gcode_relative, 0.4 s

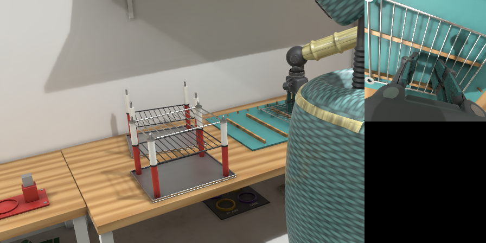R 662 -511 36, 0 0 -100, 98 -18 0, 42. Base. Camera -431 775 651, 78 -51 -36, -57 -82 -8

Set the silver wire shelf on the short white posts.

G91 G1 X-0.2 Y0.0 Z9.9 A0.0 B0.0 C0.0 S31.8
